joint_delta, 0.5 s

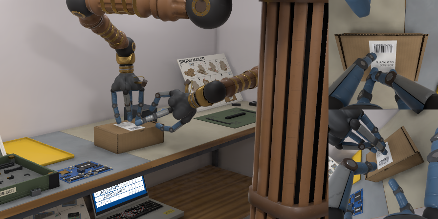R joints 31 60 -122 124 -16 -77 -91, 587 105 938, 81 38 -45, -41 -20 -89, 48, tips 0 -34 178, 140 0 163, 0 33 179, -146 0 157. L joints 31 94 -117 88 99 -65 18, 712 160 918, -8 -2 -100, -82 57 6, 0, tips 0 -26 161, 32 -5 189, -1 -34 190, -42 -4 191. Torso joints 401. Base. Camera -1043 1095 1412, 82 -52 -23, -53 -85 1

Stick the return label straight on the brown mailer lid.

R611641520576673617458502t500499501i506500494m500502500r500500500 L504501488529495513522500t500499500i500500500m500505498r510500499 T499
